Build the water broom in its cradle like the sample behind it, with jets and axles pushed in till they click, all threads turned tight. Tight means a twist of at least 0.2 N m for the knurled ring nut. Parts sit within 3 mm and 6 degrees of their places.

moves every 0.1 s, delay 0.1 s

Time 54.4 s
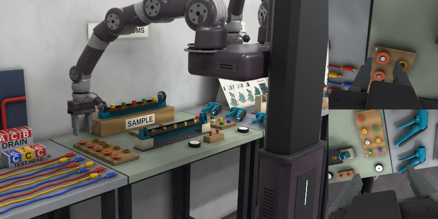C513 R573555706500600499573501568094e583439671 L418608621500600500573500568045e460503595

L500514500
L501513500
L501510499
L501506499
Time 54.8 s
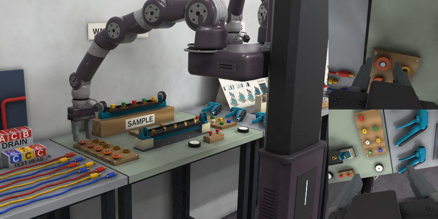C513 R573555706500600499573501568094e583439671 L418614621500600500573500568045e461509595

hold
hold
L500498499500500500460
L501499499500500500460
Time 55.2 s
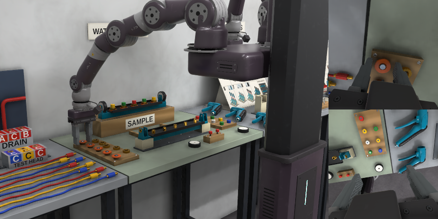C513 R573555706500600499573501568094e583439671 L418615621500600500573500568045e461510595

L501499499500500500463
hold
hold
hold
L500489500
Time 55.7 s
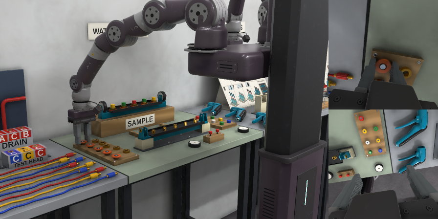C513 R573555706500600499573501568094e583439671 L418615621500600500573500568032e461510595

L502479500
L515472501
L530471502
L544474503
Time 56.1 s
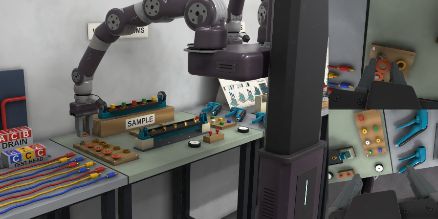C513 R573555706500600499573501568094e583439671 L423605622499600501573500568032e462495597

L553480504
L557484504
L558485505
L557486505
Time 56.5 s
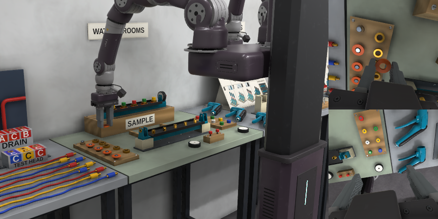C513 R573556706500600499573501568094e583439671 L445598624499600500573501568032e471479603

L557485504
L557485504
L557486504
L557489505
